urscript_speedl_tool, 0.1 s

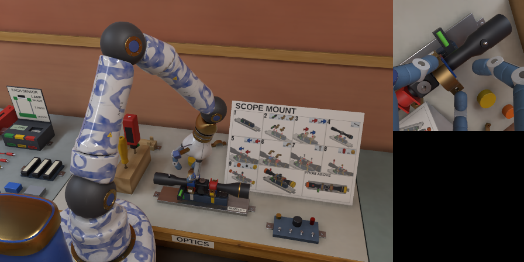R -50 782 906, -32 94 10, -24 -18 95, 49, tips 0 -35 146, 23 13 144, -29 20 146. Base. Camera 915, -2 57 82, 100 3 0

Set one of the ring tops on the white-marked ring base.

speedl(in_tool([-0.024, -0.004, 0.048, -0.03, 0.05, 0.19]), a=5)
rq_move(193)
set_thumb([0.000, 0.000, 0.000])
set_index([0.000, 0.000, 0.000])
set_middle([0.000, 0.000, 0.000])
set_base([0.000, 0.000, 0.00])
